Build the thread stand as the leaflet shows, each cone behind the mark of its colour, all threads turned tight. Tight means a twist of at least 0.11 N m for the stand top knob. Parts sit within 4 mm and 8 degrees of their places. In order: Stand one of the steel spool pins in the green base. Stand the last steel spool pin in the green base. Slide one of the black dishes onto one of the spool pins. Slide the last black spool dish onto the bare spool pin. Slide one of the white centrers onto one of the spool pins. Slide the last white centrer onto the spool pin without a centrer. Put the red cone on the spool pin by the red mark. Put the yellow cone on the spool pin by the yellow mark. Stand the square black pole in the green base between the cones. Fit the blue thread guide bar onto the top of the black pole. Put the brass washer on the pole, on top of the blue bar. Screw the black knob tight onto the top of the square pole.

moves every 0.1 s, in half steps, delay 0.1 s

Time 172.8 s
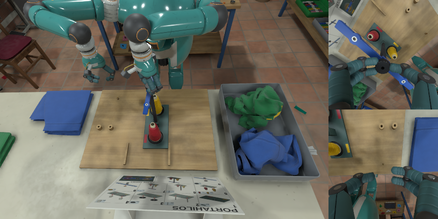C556 R419645392500600500400500504032t500474630i512524631m488524631e361589437 L478623359500600500450500587020t500520629i512482630m488482630e537584400

L500498500500612500500
L500500500502612499500
L500500500502612499500t500494497m500505497
L500500500501604502500
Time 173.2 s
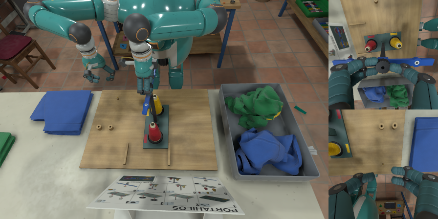C556 R419645392500600500400500504032t500474630i512524631m488524631e361589437 L478623359501600500529500596020t500520629i512482631m488483630e537586400

L498498501501566502500t500494498
L498498501500526500500i500508497m500502499
hold
hold
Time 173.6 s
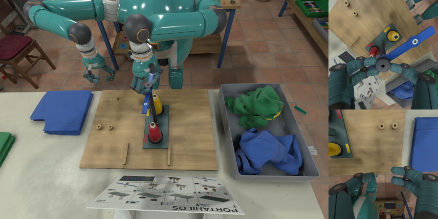C556 R419645392500600500400500504032t500474630i512524631m488524631e361589437 L478623359500600500571500571020t500520629i512480631m488485630e537587400

L498498501500486500500
L498498501500472500500t500495498m500501499
L500500500500478500500
Lm500501499
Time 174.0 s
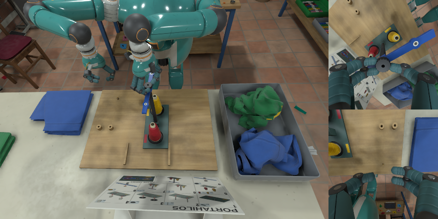C556 R419645392500600500400500504032t500474630i512524631m488524631e361589437 L478623359500600500563500578020t500520629i512481631m488485630e536586400

Lt500496498i500507497m500500499
Lt500497498i500506497m500499499
Lt500497499
hold
Lt500498499i500503499
Lt500499500i500500501
Lt500501500i500499500m500499501
Lt500503500i500497500m500497501
L500500500t500504500i500496499m500496500
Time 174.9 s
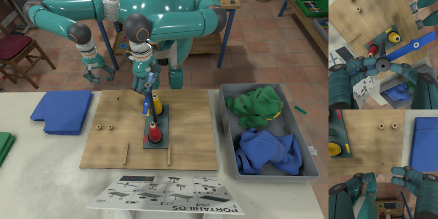C556 R419645392500600500400500504032t500474630i512524631m488524631e361589437 L478623359500600500561500580023t500521630i512479632m488484629e537586400

Lt500508501i500492499m500490500
Lt500508500i500492499m500489500
Li500494500
hold
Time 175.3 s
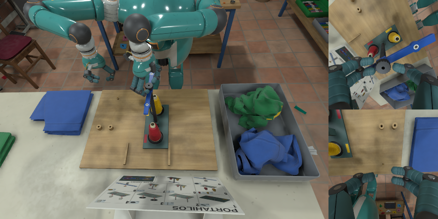C556 R419645392500600500400500504032t500474630i512524631m488524631e361589437 L478623359500600500561500580040t500530630i512471630m488474630e537586400

Lt500501500i500499500
hold
hold
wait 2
L500486500
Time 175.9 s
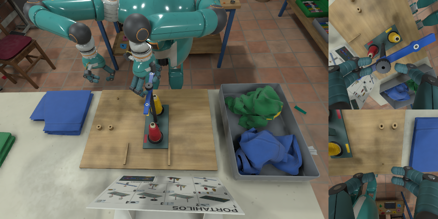C556 R419645392500600500400500504032t500474630i512524631m488524631e361589437 L478623359500600500561500580044t500532630i512470631m488471630e537586400

L500464500
L504450500e490464511
L513448500e498458514
L539456499e525466510
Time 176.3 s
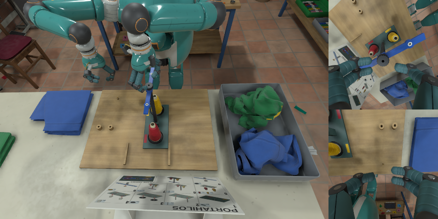C556 R419645392500600500400500504032t500474630i512524631m488524631e361589437 L478616359500600500561500580044t500531630i512470631m488471630e535582401

L570472498e560482505
L595488495e585486506
L608492495e594486511
L602492496e585488515
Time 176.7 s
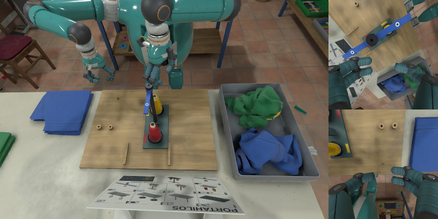C556 R419645392500600500400500504032t500474630i512524631m488524631e361589437 L497610358500600500561500580044t500531630i512470631m488471630e552576404

L585498498e568500512
L555498499
L524500500
L504500500
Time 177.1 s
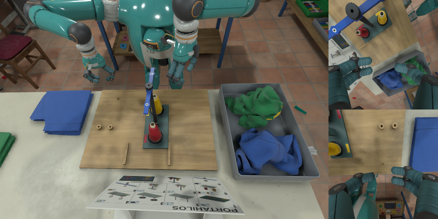C556 R419645392500600500400500504032t500474630i512524631m488524631e361589437 L510609358500600500561500580044t500531630i512470631m488471630e561576406

hold
hold
hold
hold
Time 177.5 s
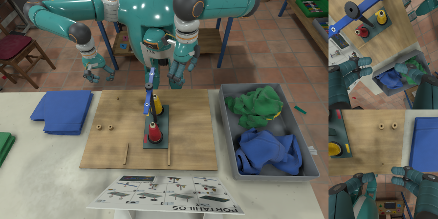C556 R419645392500600500400500504032t500474630i512524631m488524631e361589437 L510609358500600500561500580044t500531630i512470631m488471630e562576406

hold
hold
hold
hold
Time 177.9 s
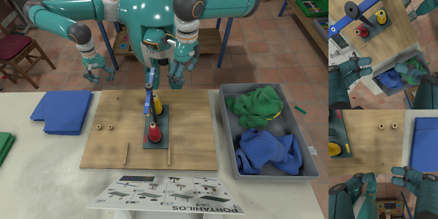C556 R419645392500600500400500504032t500474630i512524631m488524631e361589437 L510609358500600500561500580044t500531630i512470631m488471630e562576406

hold
hold
hold
hold
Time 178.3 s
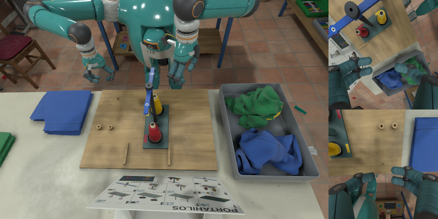C556 R419645392500600500400500504032t500474630i512524631m488524631e361589437 L510609358500600500561500580044t500531630i512470631m488471630e562576406

done
